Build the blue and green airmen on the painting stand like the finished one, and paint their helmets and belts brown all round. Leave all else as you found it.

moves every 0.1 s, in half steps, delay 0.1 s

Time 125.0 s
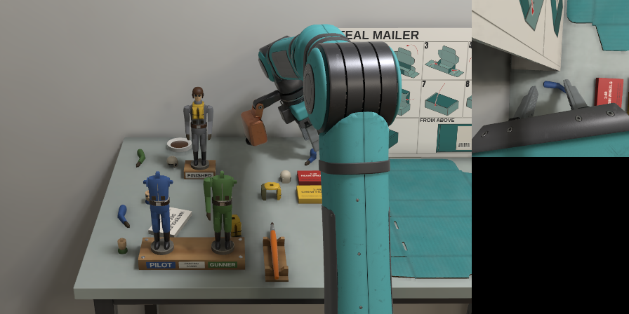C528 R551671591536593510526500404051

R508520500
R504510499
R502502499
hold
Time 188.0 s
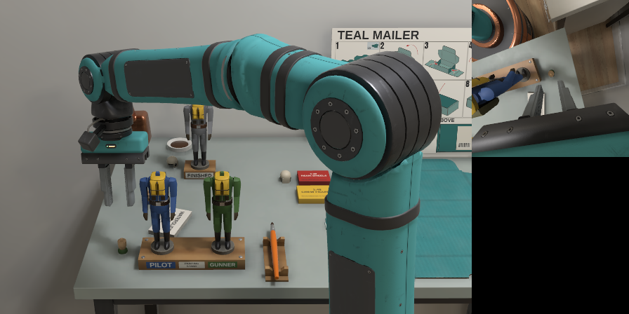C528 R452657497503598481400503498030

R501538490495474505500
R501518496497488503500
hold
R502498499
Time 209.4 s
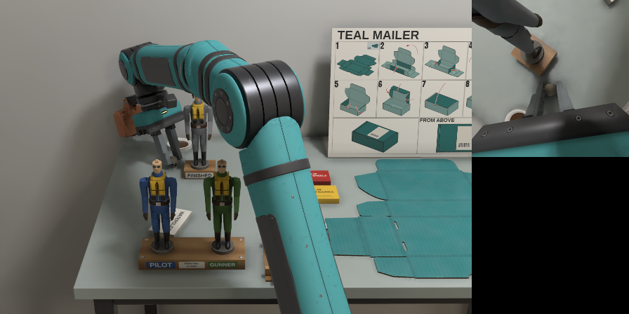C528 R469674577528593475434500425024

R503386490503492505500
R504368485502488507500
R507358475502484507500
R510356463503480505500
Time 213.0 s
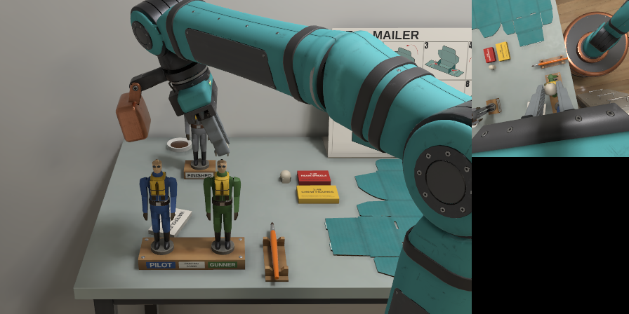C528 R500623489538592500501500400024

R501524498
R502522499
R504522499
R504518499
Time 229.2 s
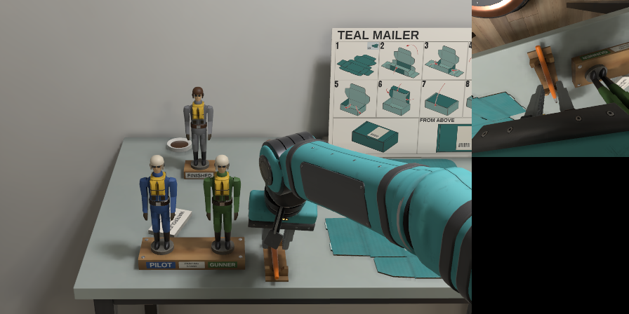C528 R522670488494592539400493501025

R499522510
R501512504
hold
hold
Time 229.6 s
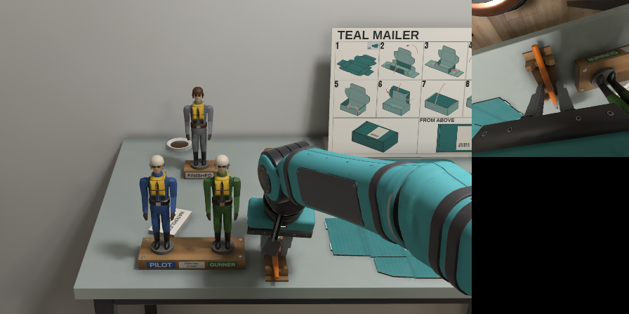C528 R522674490494592539400493501025

R501498498500498500475
hold
hold
hold
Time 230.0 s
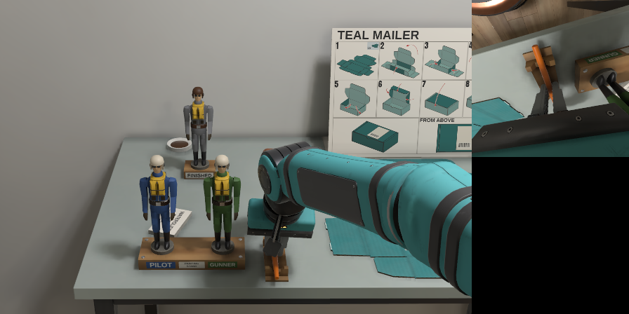C528 R522674489494592539400493500010

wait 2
R500466500499502502500
R499432502499504502500
R496392505497510503500
R492372512492516506500
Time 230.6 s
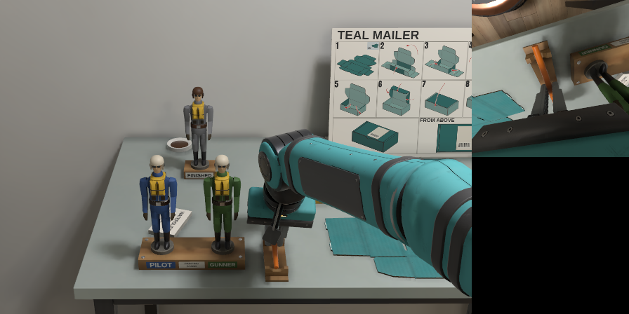C528 R521663490493592538400492503010

R484360527490520508500
R477362539489522509500
R464370555489524509500
R456378569489526509500
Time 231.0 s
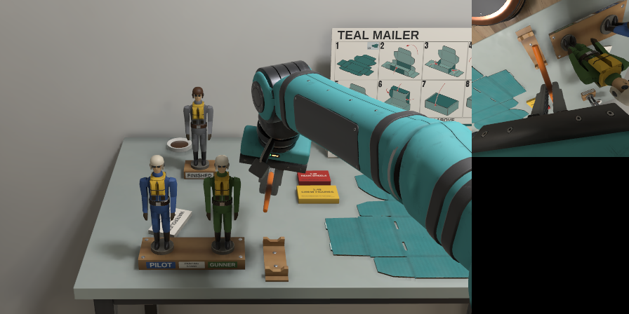C528 R517638496493594533402487517010

R448392585489528509500
R441406596489528509500
R434424604489530511500
R428438611489530511500
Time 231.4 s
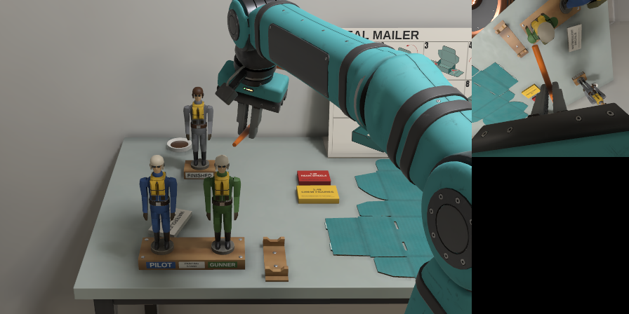C528 R506619513493596527408483536010

R426454619489532511500
R424466620489532509500
R423482624489532509500
R421494624491532510500
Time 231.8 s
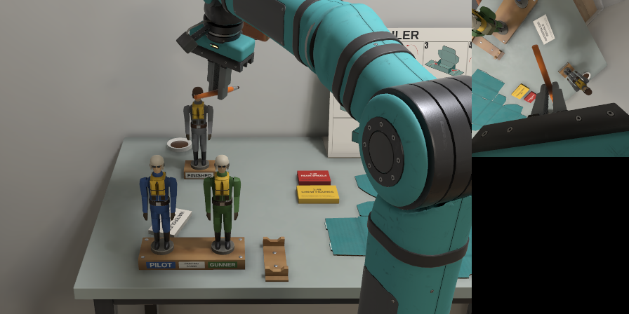C528 R492612536492597521419481556010

R421506624491534510500
R421516622491534510500
R424528620491532510500
R424540618491532510500
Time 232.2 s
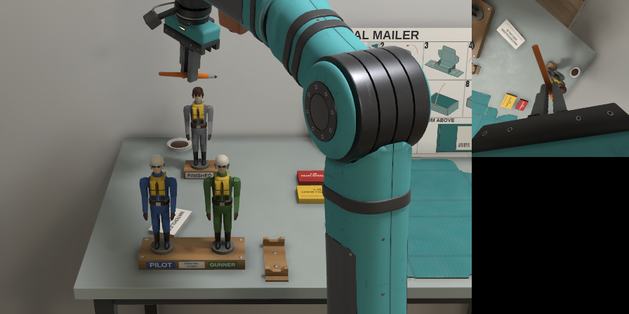C528 R477615559490598517434481573010

R428552613491532510500
R429564609492530508500
R433578602494528509500
R437590593494528507500
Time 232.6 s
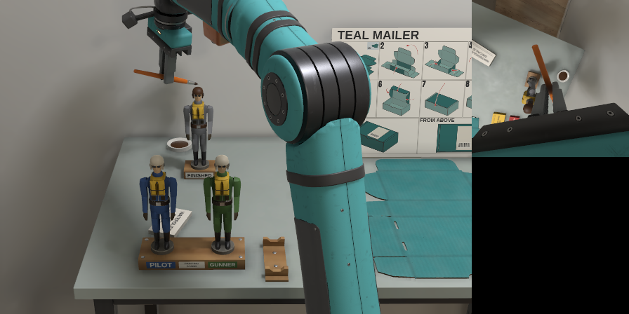C528 R464627580488598513451483586010

R447602581496526507500
R454614568496524507500
R465622551496522507500
R477622533496520505500
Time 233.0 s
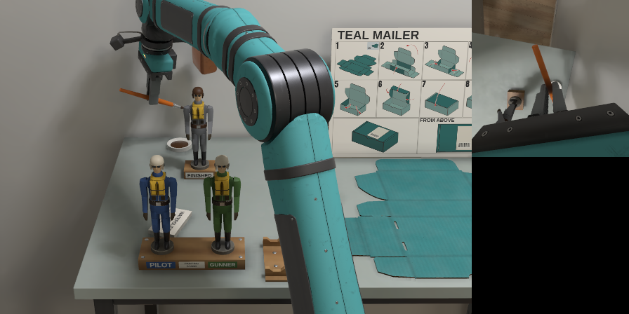C528 R455649594486598511466484593010

R488602515499514504500
R495576505
R499546498
R501526498500502500500
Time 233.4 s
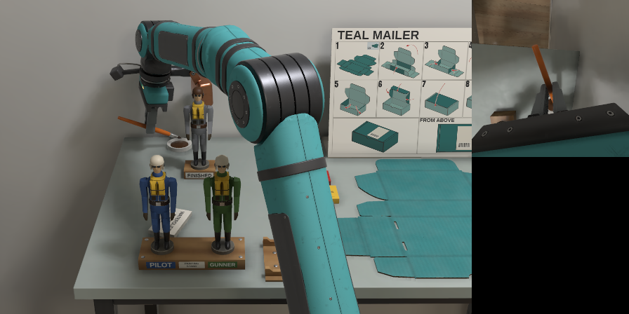C528 R453665596485598512473485595010

R501510498
R501502498
hold
hold
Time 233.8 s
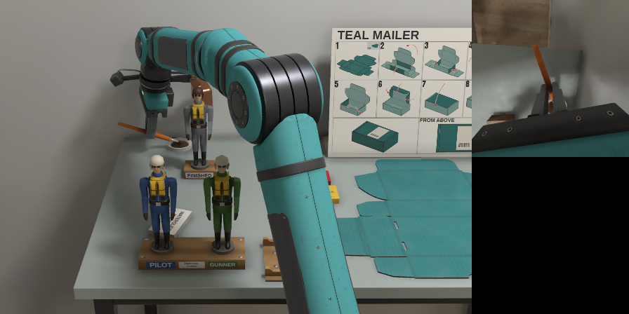C528 R453666596485598512473484595010

R501468496
R501434496498504499500
R505392491496512499500
R505370483494520498500
R510358472493526496500
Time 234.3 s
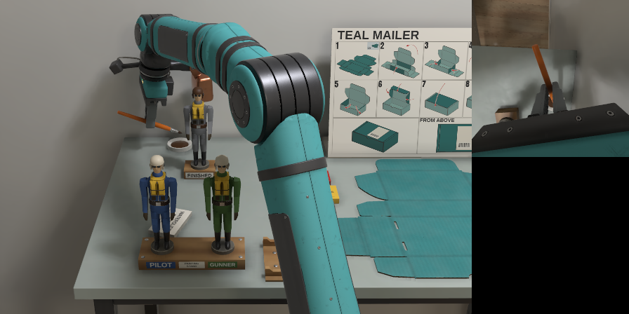C528 R454654596486598511478486597010

R515358461491528495500
R520366443489532495500
R526376426487534494500
R532390405488536492500
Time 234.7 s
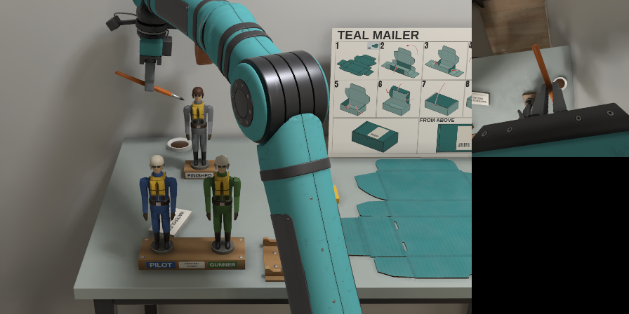C528 R457628588490599507497492600010

R538406390490538491500
R542428375490538491500
R545448365490538491500
R548470362490538491500
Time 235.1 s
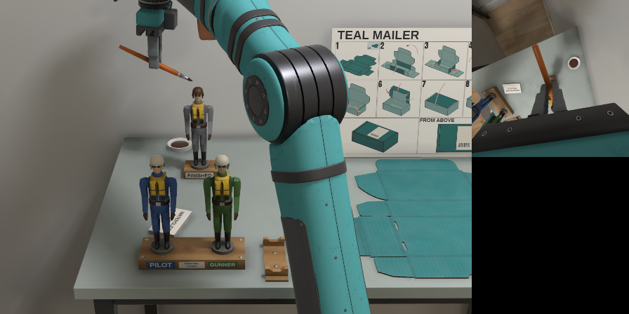C528 R464612568497600502521498598010

R548486360491538489500
R549502358491536489500
R548512355492536490500
R549524358494534490500
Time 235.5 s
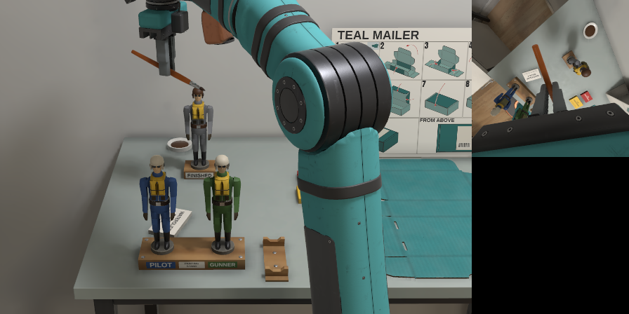C528 R473610542503600497544501590010

R548534362494532490500
R543542373496526493500
R537546388495522495500
R529542417497516495500
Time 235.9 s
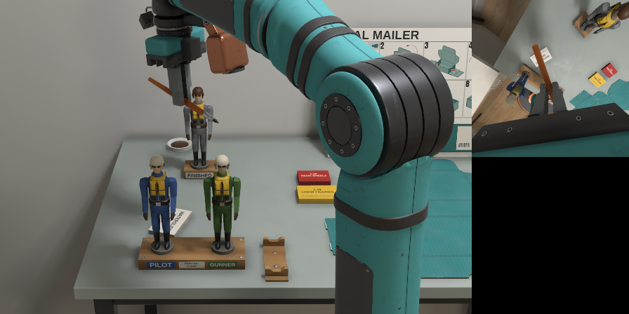C528 R481617517507600494561500579010

R519536447497510497500
R509522475
R503508490500502500500
hold
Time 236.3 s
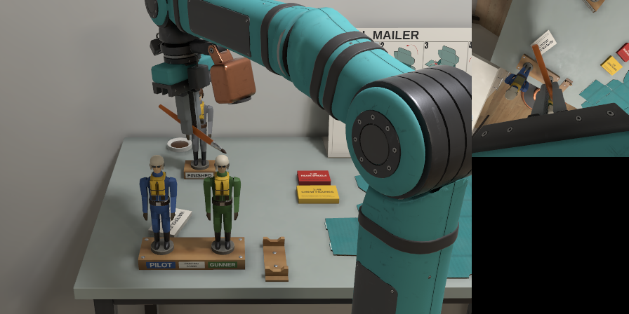C528 R485623508509599492566500575010

hold
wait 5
R501496496
hold
hold
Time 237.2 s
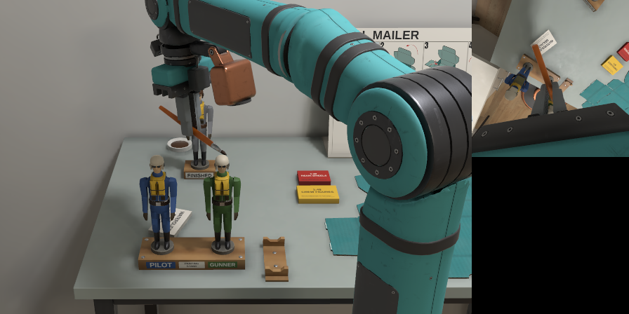C528 R485622508508599492566500575010

hold
R499498487
R494498478500496500500
R478496461501466502500
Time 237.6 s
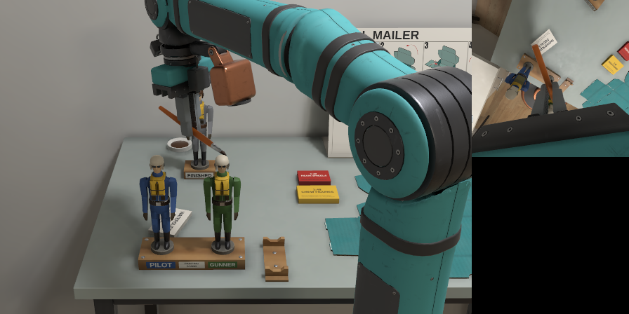C528 R484622506509599492566500575010

R464496451503432505500
R460492440504410509500
R469490431503406511500
R483490427502406509500
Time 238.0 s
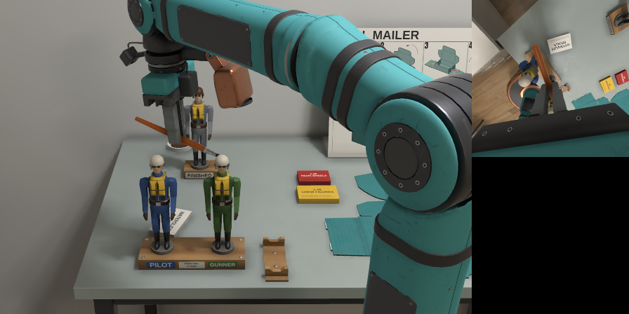C528 R478622496507600498521500598010

R491496425501406502500
R502502424501406496500
R512506425501406490500
R526506428503406490500
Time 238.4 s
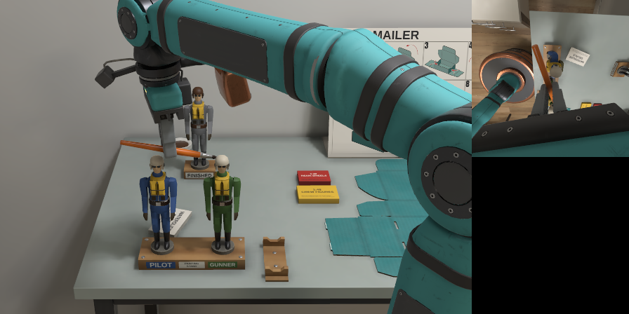C528 R477622483507600504459499591010

R537504431504406493500
R546500436503406497500
R557500443502406499500
R563500453501406498500
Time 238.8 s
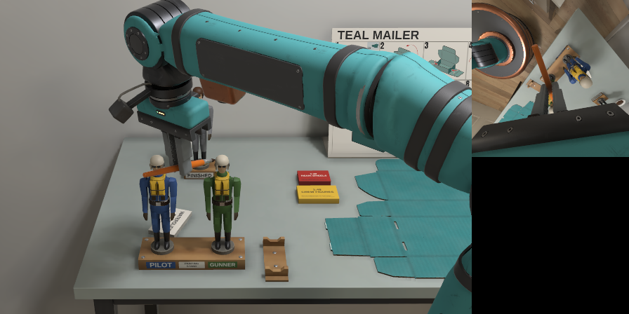C528 R485623471506599511413500550010

R570498465500406500500
R572498478500406500500
R575498491500406500500
R574498502502406499500
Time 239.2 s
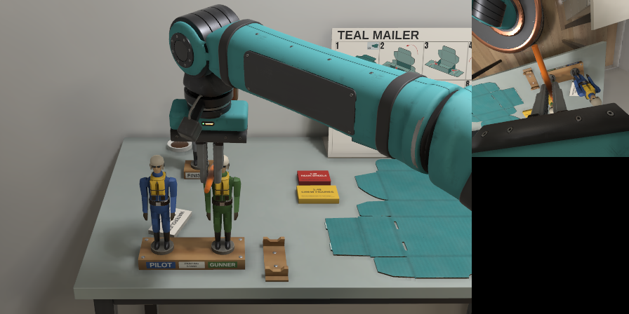C528 R498623466498599512401499490010

R572498511502408501500
R567498520502412499500
R562498531501414498500
R557498542501412498500
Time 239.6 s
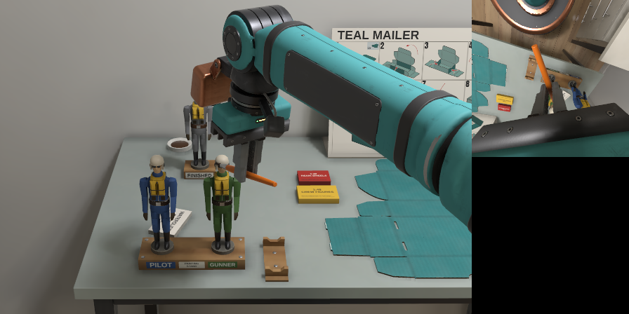C528 R511623469491599510423500437010

R551498549501410498500
R545498556501408498500
R537500564501406498500
R527500569500404500500
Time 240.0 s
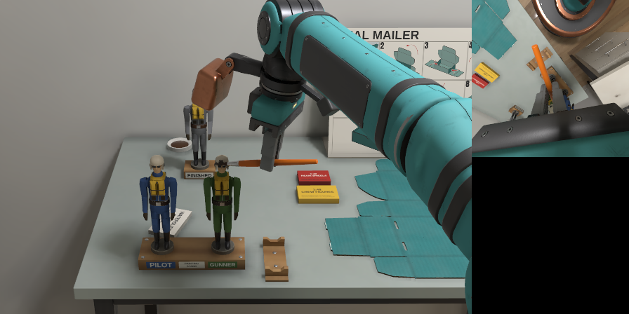C528 R519623480488599504472500404010

R516500573500404500500
R504500576500404500500
R492498576501404498500
R480498575501404498500
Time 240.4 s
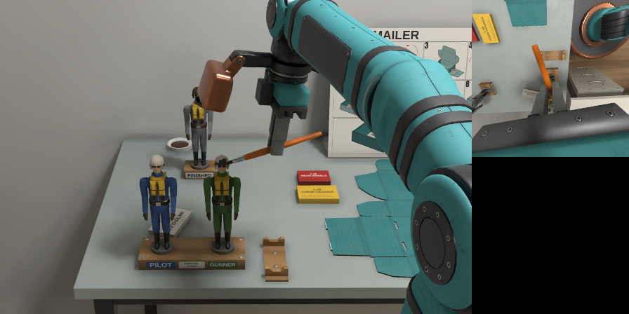C528 R520623494488599495534500406010

R470498573502406501500
R457498567502406501500
R447498558502406501500
R437500547500406500500
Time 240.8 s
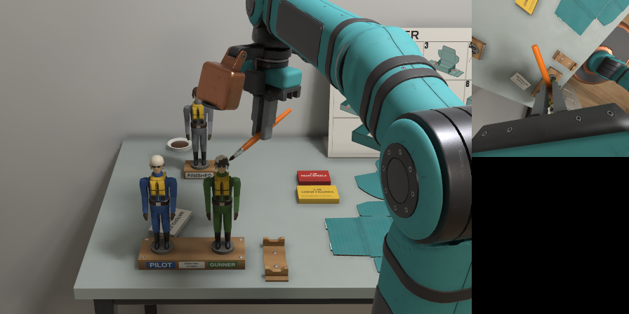C528 R513623507493599490583500444010

R430498535500406500500
R425498523500406500500
R419496509500404500500
R433496503499426502500
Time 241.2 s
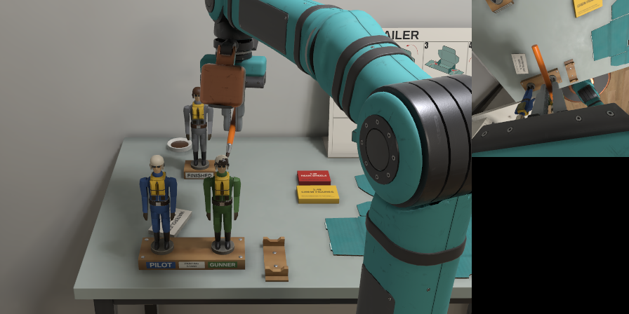C528 R499623512501599487600499503010

R452492501499462502500
R474490495
R482488483
R490490477
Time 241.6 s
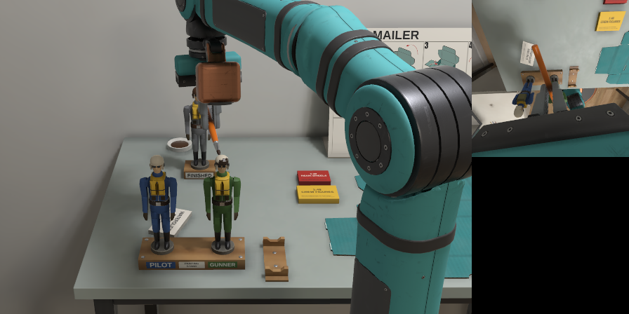C528 R492622512503599487598500520010

R496496482499498502500
R504502493
hold
hold
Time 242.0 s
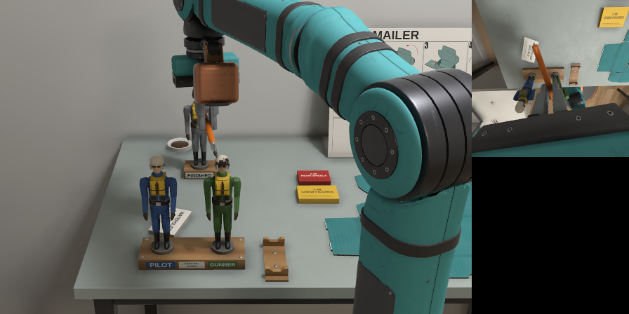C528 R492621510502599486598501520010

hold
R528498503502534499500
R554498506502568499500
R572498501502592499500
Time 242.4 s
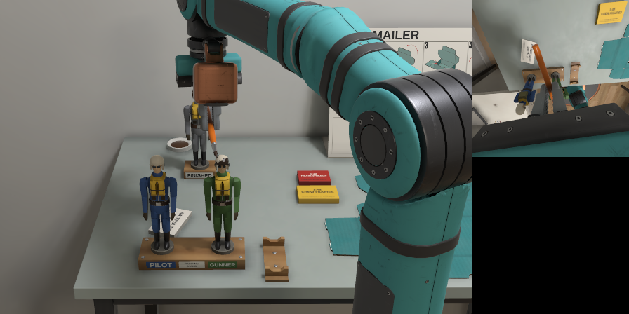C528 R496621511500599486600500500010

R575500491500594500500
R572500480501594498500
R569498469501594498500
R563498457501594498500
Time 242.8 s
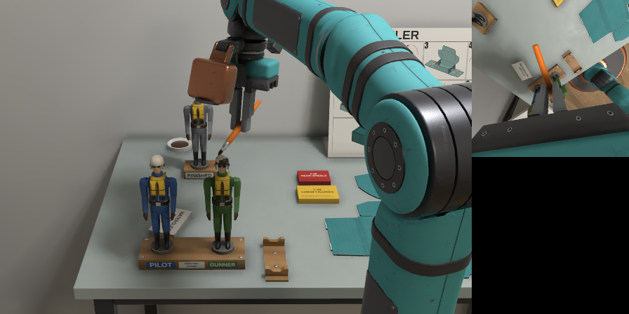C528 R509622508492599488581500442010

R558498447502594499500
R547500440501596498500
R537500433501596498500
R525500430501594498500
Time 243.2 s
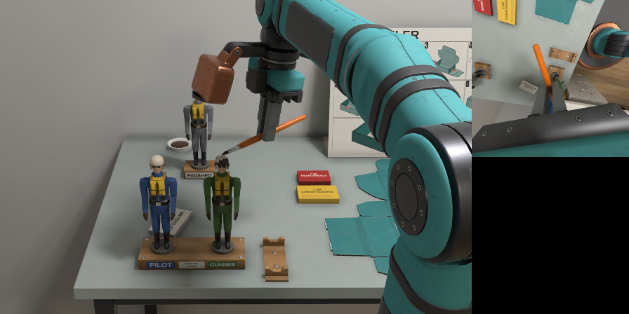C528 R519622498487599495531500405010

R516498426501594498500
R504498424501594498500
R493498426499594498500
R480498428498594499500
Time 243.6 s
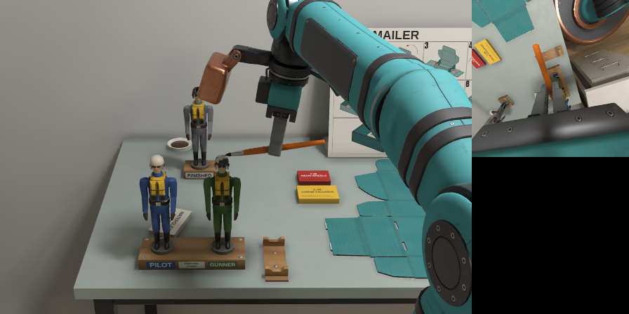C528 R520622484487599504469500405010

R471498430498594499500
R462498436500594500500
R454500442500592500500
R447500452499590502500
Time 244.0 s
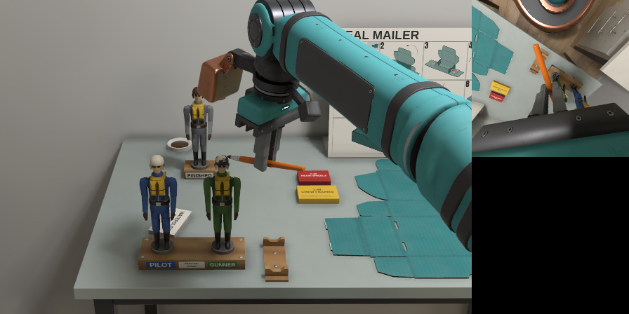C528 R513622472493599511420501440010

R442500463499588502500
R437498473498588501500
R434498484498590499500
R431498494498592499500
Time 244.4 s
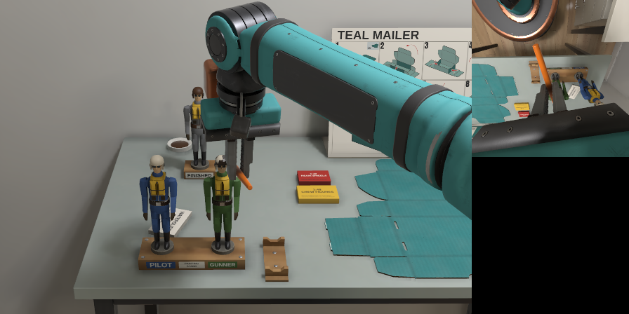C528 R502621467499599513400500493010

R429500503500594500500
R430498514499596502500
R432498523499596502500
R437498535497596503500
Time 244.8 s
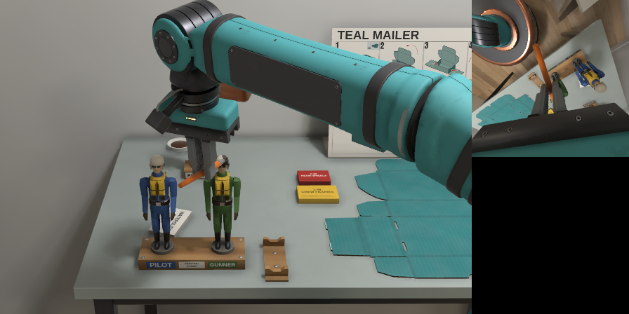C528 R489621469507599511415500552010

R440496546495596505500
R448494554494596507500
R460492564493596511500
R473492569497596512500
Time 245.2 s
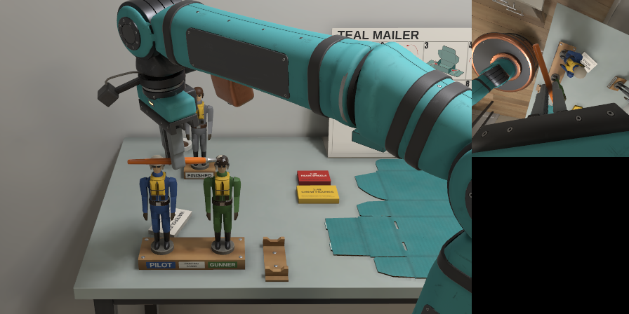C528 R478621478508600503462500593010

R484492572499596510500
R494498575499594502500
R506504578499594496500
R518508579498596491500
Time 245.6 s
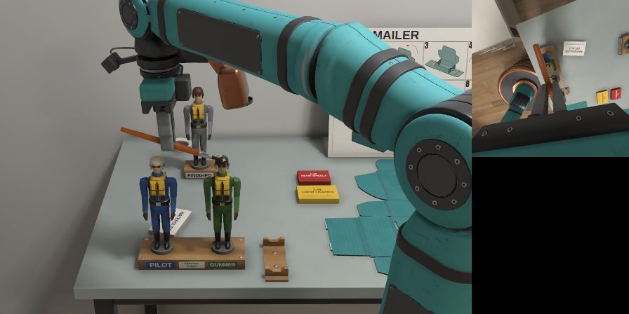C528 R476620492506600497524501597010

R529508576496594491500
R526502557498572493500
R511494534499540496500
R497490510
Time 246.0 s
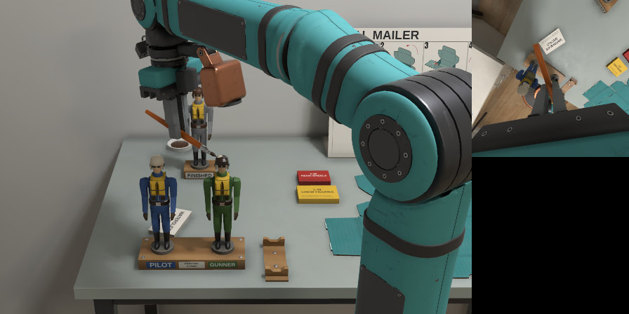C528 R480621504509599492566500575010

R495492503
hold
hold
hold
R496478514
